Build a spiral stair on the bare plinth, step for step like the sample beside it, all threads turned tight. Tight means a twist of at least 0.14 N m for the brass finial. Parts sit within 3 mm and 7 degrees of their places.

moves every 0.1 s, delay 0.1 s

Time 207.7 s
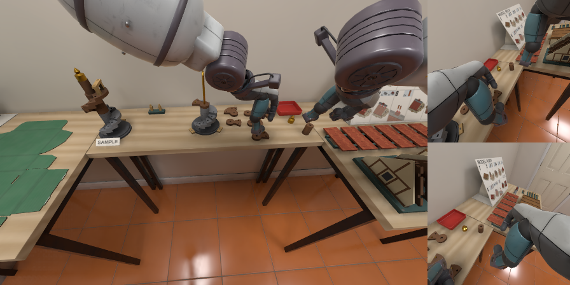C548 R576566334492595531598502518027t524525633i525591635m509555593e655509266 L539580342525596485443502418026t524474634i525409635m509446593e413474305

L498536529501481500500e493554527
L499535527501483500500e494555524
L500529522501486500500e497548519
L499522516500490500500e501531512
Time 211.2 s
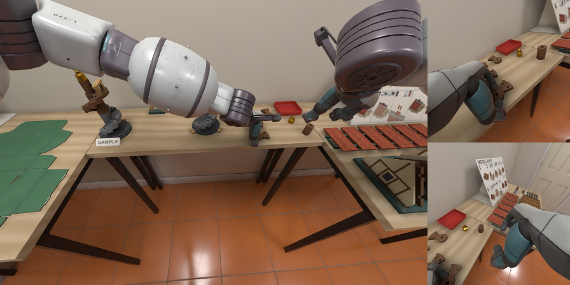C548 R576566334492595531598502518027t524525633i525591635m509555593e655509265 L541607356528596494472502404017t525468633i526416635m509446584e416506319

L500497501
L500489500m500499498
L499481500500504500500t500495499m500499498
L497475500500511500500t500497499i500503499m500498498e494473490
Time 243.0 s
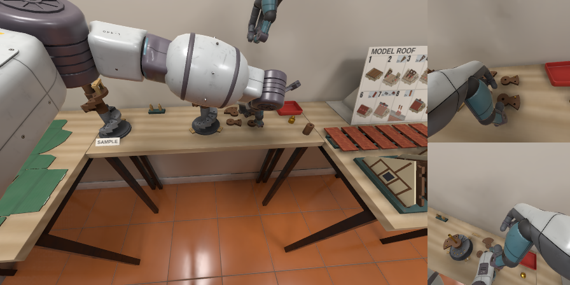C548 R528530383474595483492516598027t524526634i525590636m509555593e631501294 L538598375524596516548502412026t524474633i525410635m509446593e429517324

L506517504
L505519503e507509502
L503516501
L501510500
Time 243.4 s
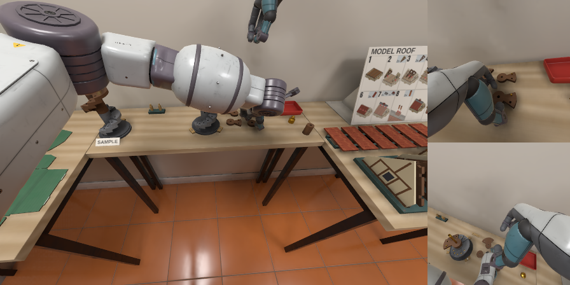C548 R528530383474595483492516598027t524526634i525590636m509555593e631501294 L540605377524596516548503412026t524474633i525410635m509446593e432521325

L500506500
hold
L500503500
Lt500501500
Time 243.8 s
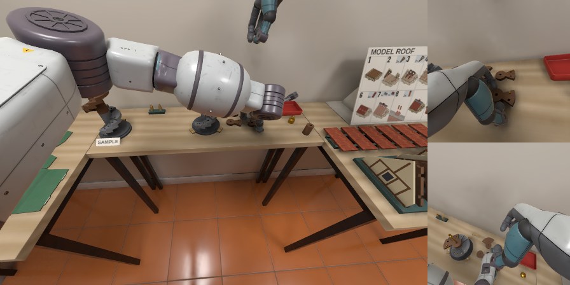C548 R528530383474595483492515598027t524526634i525590636m509555593e631501295 L540607377525596516548503412026t524474632i525410635m509446593e432522325

hold
Lt500501501
Lt500499501i500502500
Lt500495501i501505500
Lt500492501i501508500
Lt500490500i501505500
Li500505500
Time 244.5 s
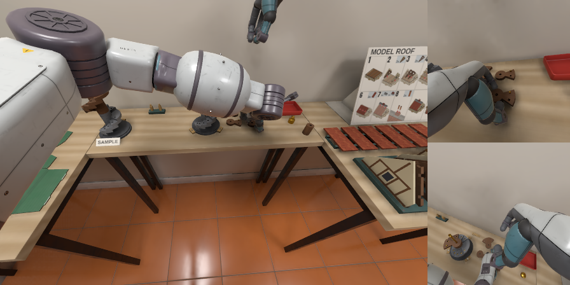C548 R528530384474595483492515598027t524526634i525590636m509555593e631501295 L540607377525596516547502412019t525470633i525415635m509446593e432522325

Lt499502500i500502499m500500499
Lt500500499i501505498m500500496
Lt500497498i501507497
Lm500500496
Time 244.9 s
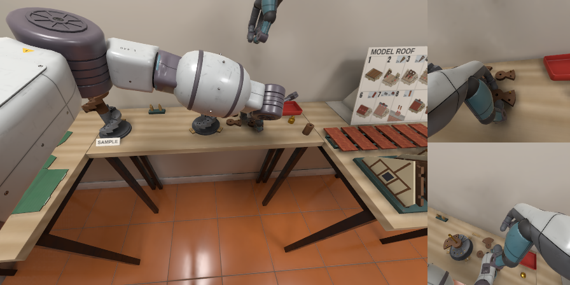C548 R528530383474595483492516598027t524526634i525590636m509555593e631501295 L540607377525596516548503412018t525470633i526416635m509445590e432522325

Lt500494499i501508498m500500496
Lm500500496
Lm500500496
Lm500500496
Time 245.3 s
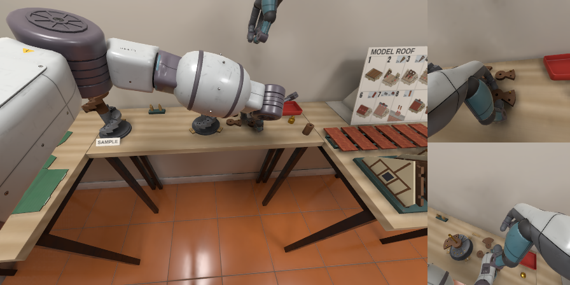C548 R528530384474595483492515598027t524526634i525590636m509555593e631501295 L540607377525596516548503412017t525469633i526417635m509445585e432522325

hold
Lm500500496
L500501501
L500494500
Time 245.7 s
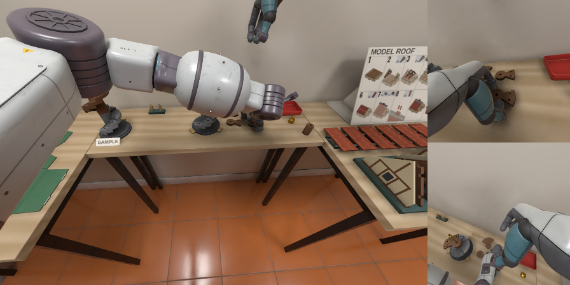C548 R528530384474595483492515598027t524526634i525590636m509555593e631501295 L540607377525596516548503412017t525468633i525417635m509445581e432522325

L499483499500501500500m500499498
L496468496500506500500t499497499i501506498e484478495
L491458492500511500500t500499499i501504498m500499500e475472492
L486453489500515500500t500498499m500500501e465470489
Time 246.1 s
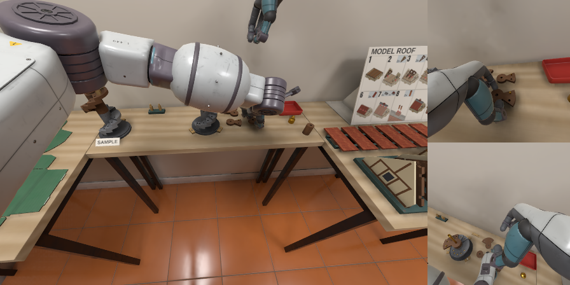C548 R528530383474595483492516598027t524526634i525590636m509555593e631501294 L539598375525596515542503409018t524469634i526417636m509444578e426515323

Re500500500 L484455487500517500500i501505498e460473486
L483457488500519500500t500497498i501506498e458477484
L484459488499519500500t500496498i501507498e459481483
L483462491499519500500t500495498m500500499e461483482
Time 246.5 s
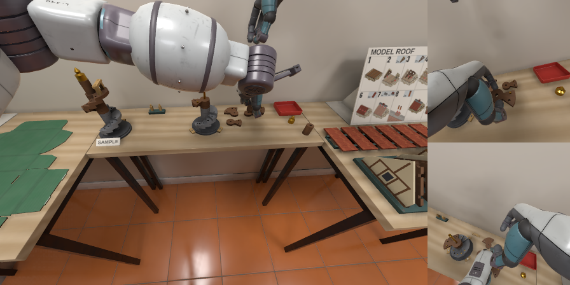C548 R528530383474595483492516598027t524526634i525590636m509555593e631501295 L533579370528596509519504402018t525469633i526417635m509444579e410505317

L483467492499519500500i501508497e463487482
L483471495499520500500e466492483
L483474498499520500500e468496484
L483478500499519500500t500494498e470499485
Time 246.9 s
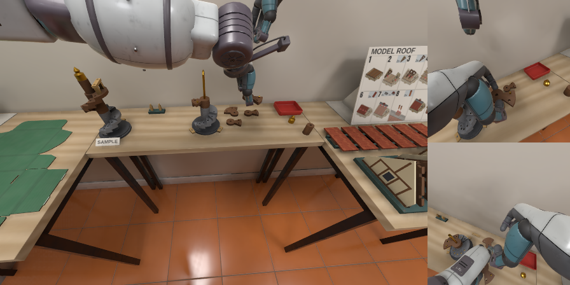C548 R529530383474595483492515598027t524526634i525590636m509555593e631501295 L526565366528596500490503401017t525469633i526417635m509444578e395500310

L483481501499519500500e473500486
L483483502499519499500
L483483503499519499500
L482486504499519500500
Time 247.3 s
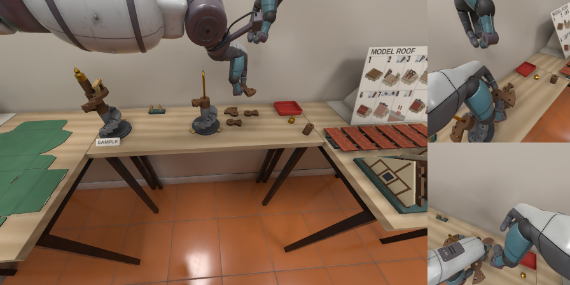C548 R528530384474595483492515598027t524526634i525590636m509555593e631501295 L519558366527596492464503407017t525469633i526417635m509444578e385502305

L483488505500519500500
L483490506500519500500
L483490506499519499500e491514498
L483491506499519500500
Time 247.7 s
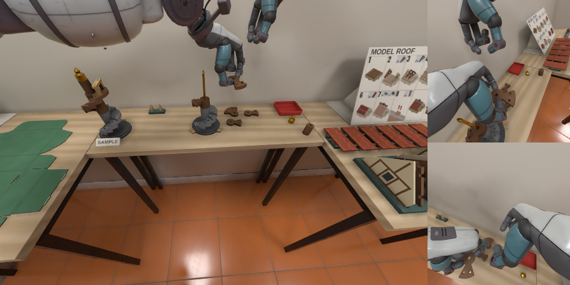C548 R528530383474595483492515598027t524526634i525590636m509555593e631501295 L512552367523596486439503421017t525469633i526417635m509444578e380507303

L483491506499519500500
L484492506499519500500
L484492506499519500500
L484492506500519500500
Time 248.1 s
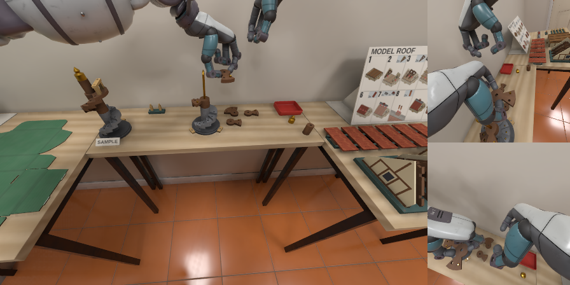C548 R528530383474595483492515598027t524526634i525590636m509555593e631501295 L504548370518596480420502440017t525469633i526417635m509444578e380514305

L484492506500519500500e508509507
L484492506499519500500
L484491505499519500500
L484494505499519501500
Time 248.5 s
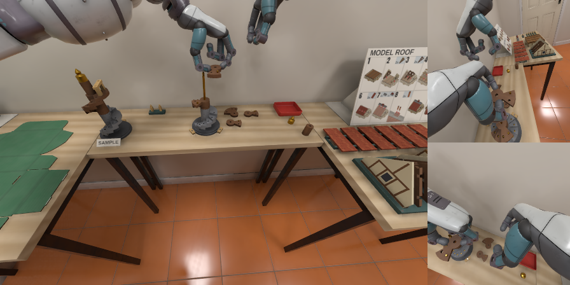C548 R528531384474595483492515598027t524526634i525590636m509555593e631501295 L497546372512596476406503465017t525469633i526417635m509444578e383520308

L485494506500518501500
L487497505500515501500
L490499503499512501500
L493503502499508501500
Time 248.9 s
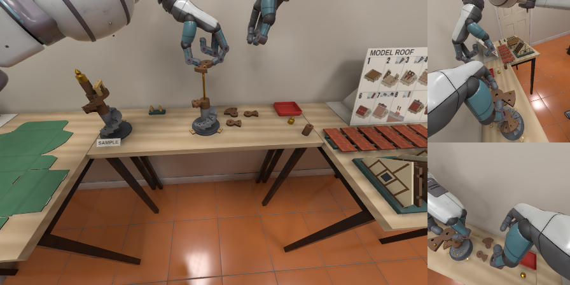C548 R528531384474595483492516598027t524526634i525590636m509555593e631501295 L491543374506596474401503489017t525469633i526417635m509444578e388522311

L496505502499505501500t500495498i501507498e505500503
L499505501t500496498i501506498e502499501
L500503500t500498499i501504499e500500500
Lm500500501e500499500
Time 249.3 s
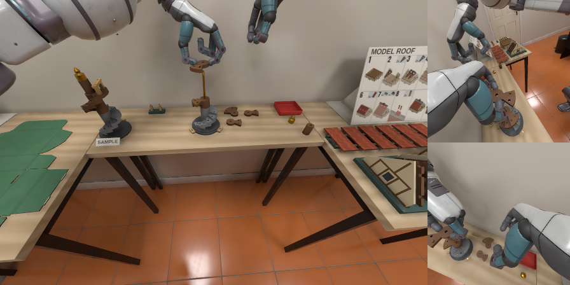C548 R529530383474595483492516598027t524526634i525590636m509555593e631501294 L489544374504596473400503495017t525469633i526417635m509444578e389521311

Lm500500502
hold
hold
L500503501499500501500
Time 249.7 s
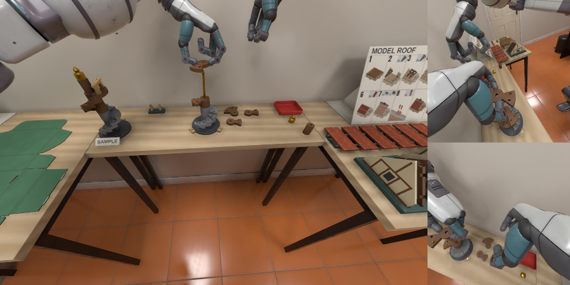C548 R529529383474595483492516598027t524526634i525590636m509555593e631501294 L489543374504596473400502495018t525469634i526416636m509444580e389521311

L500507501497500502500
L500511500m500500501
L500516500499500501500
L499526500e497511500
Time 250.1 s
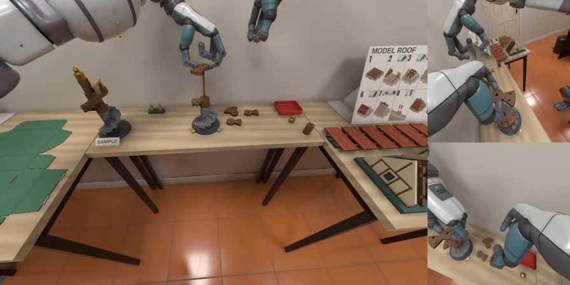C548 R528529383474595483492516598027t524526634i525590636m509555593e631501294 L489548374502596470400500495018t525469634i526416636m509444581e390522312

L499535500e496514499
L500540500e496518499
L500540500e497519500
L500535500e497518500
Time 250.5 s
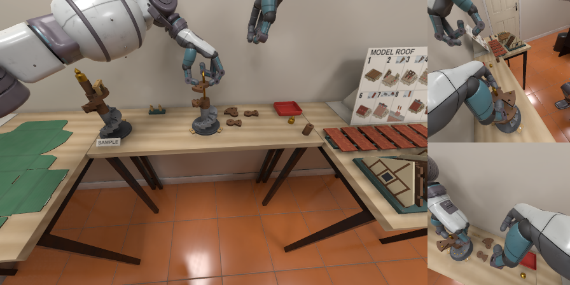C548 R528530384474595483492515598027t524526634i525590636m509555593e631501295 L489565375501595470400500495018t525469634i526416636m509444581e388531312

L500526500500500500500e498513500
L500517500e499508500
L500511500
L500506500
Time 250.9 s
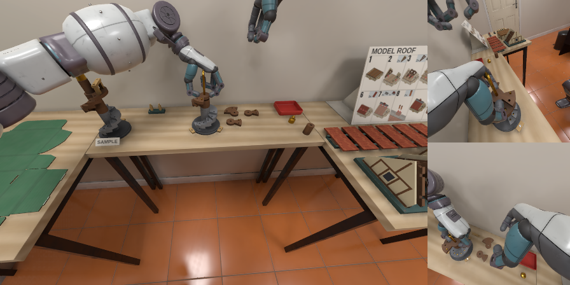C548 R528530383474595483492516598027t524526634i525590636m509555593e631501294 L489572374501595470400500495018t525469634i526416636m509444581e388534312

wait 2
Lt500499499i500502499
L500500500t499500500i500501500
Lt500501500i500499500
Lt500501500
Lt500501500i500499500
Lt500502500i500499500
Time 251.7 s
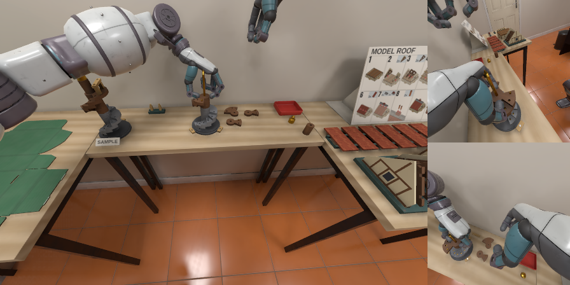C548 R528530383474595483492516598027t524526634i525590636m509555593e631501295 L489573374501595470400500495020t525470633i526415636m509444581e388534312

Lt500506500i499495500m500500501
Lt500507500i499494500m500501506
Lt500503500m500501508
L500498500t500499500i500499500m500501508
L500491502501500500500m500500505
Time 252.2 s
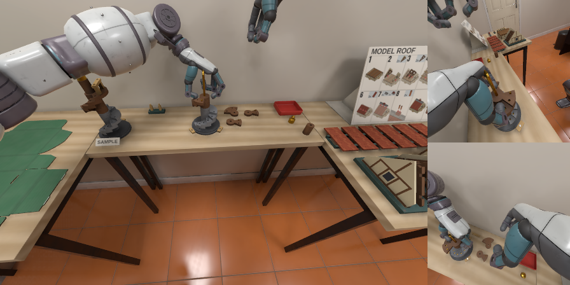C548 R528530383474595483492516598027t524526634i525590636m509555593e631501295 L489573374501595470400500495028t524476633i525409636m509446588e388534312

L502484507504500500500m500500503
L509483516509498501500m500500502
L519487523511494501500e511485505
L534493522508488501500e518486509
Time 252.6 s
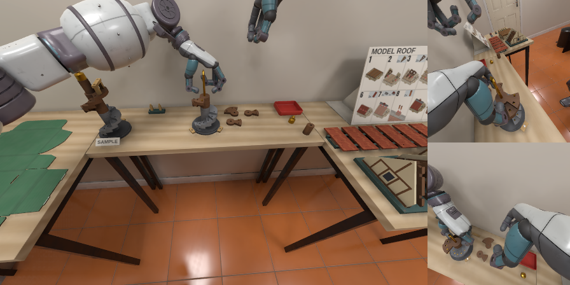C548 R528530383474595483492516598027t524526634i525590636m509555593e631501295 L492567379501598478400500493026t524474633i525409636m509446592e391530313

L543499518503484500500e521490510
L543505513501482499500e517494508
L536506511500481499500e512493505
L528508507500481499500e506493502
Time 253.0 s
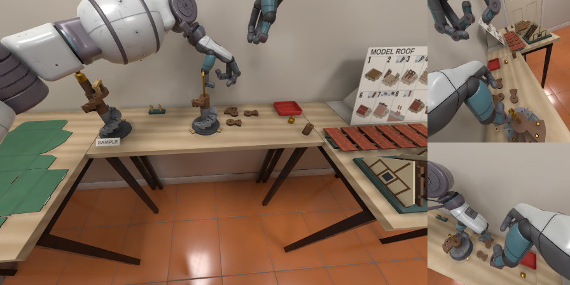C548 R528530383474595483492516598027t524526634i525590636m509555593e631501294 L508567387505598482405500470026t524474633i525409636m509446593e398526317

L523509506500480498500e503493501
L520510505500480498500
L518511504500481499500
L515512503501481499500
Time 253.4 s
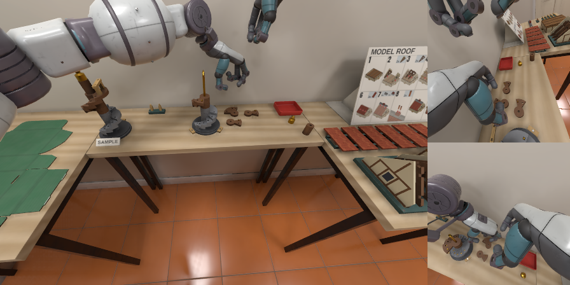C548 R528530383474595483492516598027t524526634i525590636m509555593e631501295 L518571389511598483417500445026t524474633i525409636m509446593e400523317

L513512502501481498500e499486498
L510512502500480498500
L509512502500480498500
L508513502500481499500
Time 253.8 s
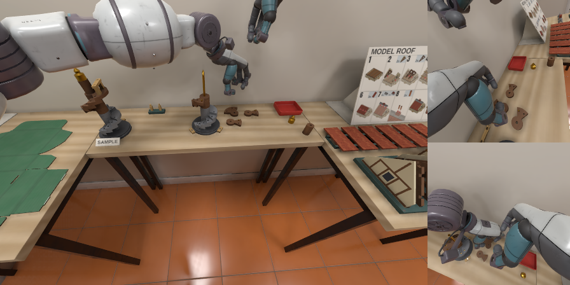C548 R528530383474595483492516598027t524526634i525590636m509555593e631501295 L523576391517598486435501424026t524474633i525409636m509446593e401517317

L507513501500481499500
L507513501500481499500e508488501
L508513501501481499500e510488501
L508513501501481499500e513492503
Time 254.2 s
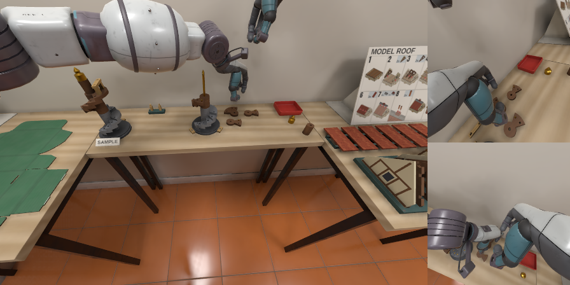C548 R528530383474595483492516598027t524526634i525590636m509555593e631501294 L526581392522597491459501409026t524474633i525409636m509446593e404513317

L507512501500481499500
L507513501500481499500
L508513501501481499500
L508514501501481499500e518502506
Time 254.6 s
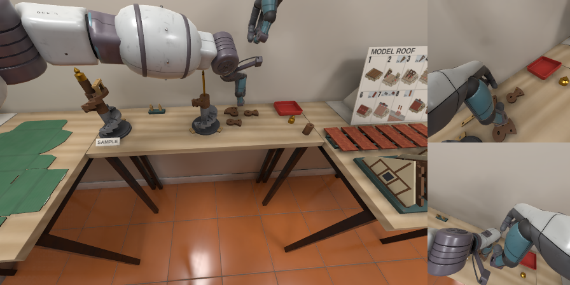C548 R528530383474595483492516598027t524526634i525590636m509555593e631501295 L530586393526597498486502401026t524474633i525409636m509446593e410513319

L508513500501481499500e522502507
L508513500500481500500e522505507
L508513500500481500500e524505507
L508514501501481500500e526506507
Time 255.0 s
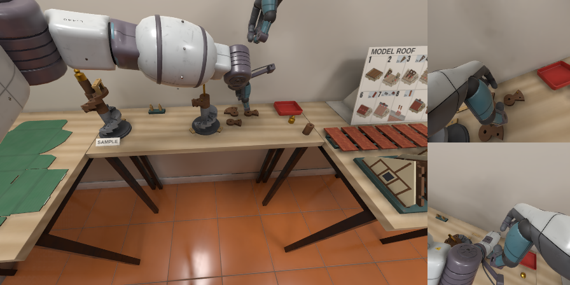C548 R528530383474595483492516598027t524526634i525590636m509555593e631501295 L533592393527596506514502401026t524474633i525409636m509446593e419515322

L508512501501482500500e524507506
L506511500500485500500e521507505
L505508501500488500500e517503503
L503506500500493500500
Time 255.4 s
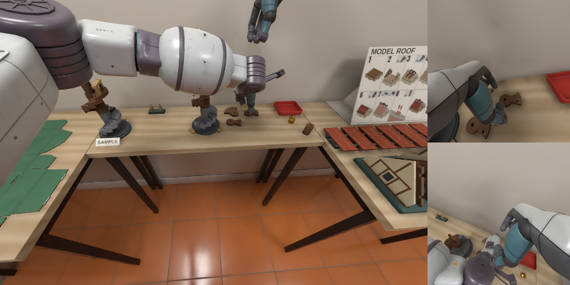C548 R528530384474595483492516598027t524526634i525590636m509555593e631501295 L535597394526596513537502407026t524474633i525409636m509446593e427518324

L502504500501496500500
L501502500501497501500
L501501500500498501500
hold
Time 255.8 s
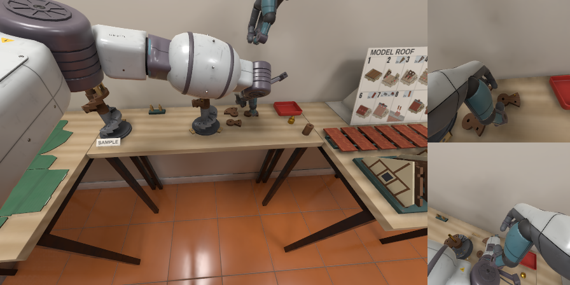C548 R528531384474595483492516598027t524526634i525590636m509555593e631501295 L536598394525596515543503410026t524474633i525409636m509446593e430519324

hold
hold
L502506501
L505512502
L507517503
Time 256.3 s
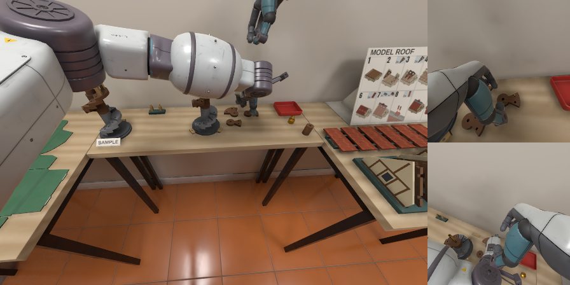C548 R528531384474595483492515598027t524526634i525590636m509555593e631501295 L537600395525596515543503410026t524474633i525409636m509446593e431521325

L506518503e507510502
L503516501e506508502
L500510500e502506501
L499504500e500501500
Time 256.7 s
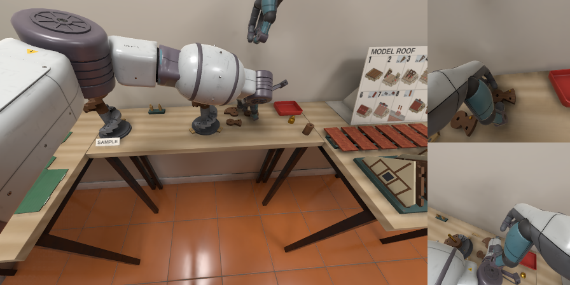C548 R529530383474595483492516598027t524526634i525590636m509555593e631501294 L539606395524596515543503410026t524474633i525409636m509446593e433523325

L499503500i500500499
Lt499500500
hold
hold
Lt499497500i500503500
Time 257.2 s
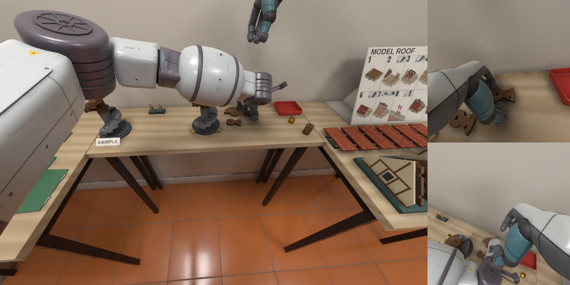C548 R528530383474595483492516598027t524526634i525590636m509555593e631501295 L539607395525596515543503410026t525474633i525410635m509446593e433523325

Lt499493500i500507500
Lt499490501i501510501
Lt499499500i500501500
Lt500498500i500501499m500500498
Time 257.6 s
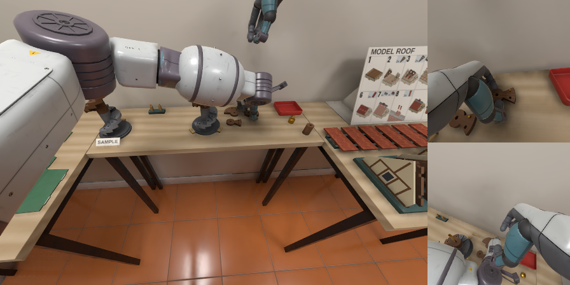C548 R528530383474595483492515598027t524526634i525590636m509555593e631501295 L539607395525596515543503410018t525469633i525415636m509446593e433523325

Lt500496498i501504497m500501496
Lt500495499
Lt500493499i501507498m500500496
Lm500500496
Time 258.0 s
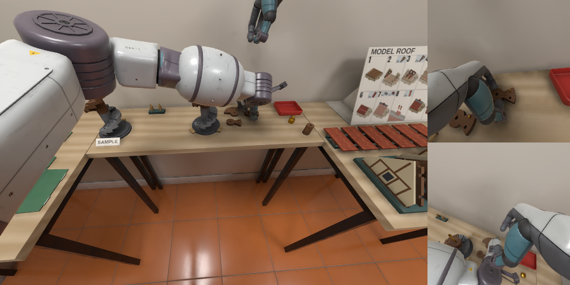C548 R528530383474595483492515598027t524526634i525590636m509555593e631501295 L539607395525596515543503410017t525469632i526416634m509447588e433523325

Lm500500496
Lm500500496
Lm500500496
L500502501
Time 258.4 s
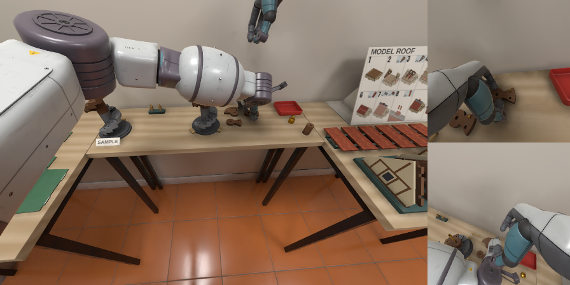C548 R528530383474595483492515598027t524526634i525590636m509555593e631501295 L539607395525596515543503410017t525468633i525416635m509446583e434523325

L500498501m500499497
L499490500
L496477497500503500500t501495499i501505499m500499498
L491464492500508500500t500497499i500503499m500499498e478476494
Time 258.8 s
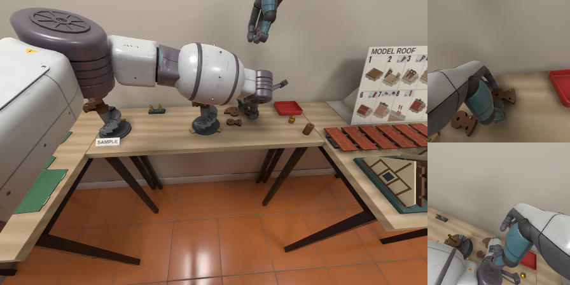C548 R528530383474595483492516598027t524526634i525590636m509555593e631501294 L538602395525596515542503409017t524468633i526416635m509445580e431521325

L486459489499513500500m500499500e468473491
L482459487499517500500e459475488
L479462486499518500500e455478485
L479463485499519500500t501496499i501505499e457480484
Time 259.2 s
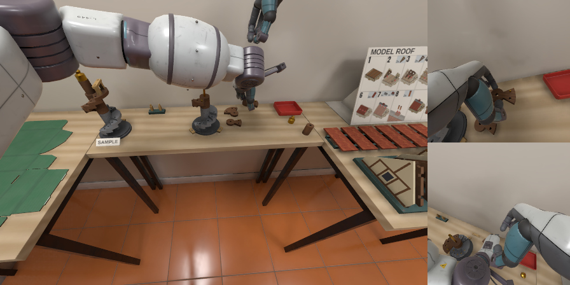C548 R528530383474595483492515598027t524526634i525590636m509555593e631501295 L531585389527596509521503402018t524468633i525415635m509444580e416510320

L479462485499519500500t501495498m500500499e459483483
L480461485499519500500t501494498i501506498e461484482
L480462484499519500500e462486481
L479461485499519499500e464487480
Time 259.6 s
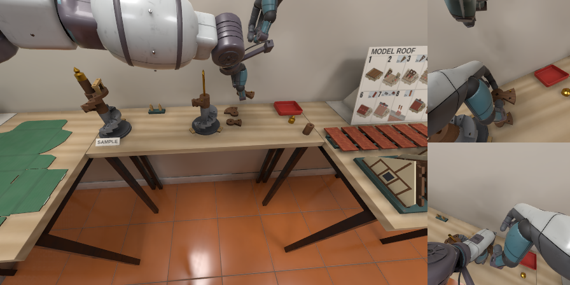C548 R528530384474595483492515598027t524526634i525590636m509555593e631501295 L523570382527596501494503400018t524468633i526416635m509444579e400503313

L479462486498519499500t501493498i501507498
L479462486498519500500
L480463486499519500500
L480465487499519500500e476498485
